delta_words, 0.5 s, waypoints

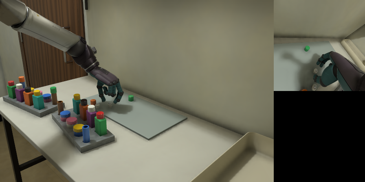R -103 386 888, 1 100 0, 99 0 -17, 33, tips 15 23 124, 24 71 125, 6 71 125, -10 40 66, -21 40 59. Base. Camera 430, 0 37 93, 100 -1 0

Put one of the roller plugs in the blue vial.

R left 1 down 18 near 1 close 16t500509500i500492500m500492500r500500499l500500500 B500500500
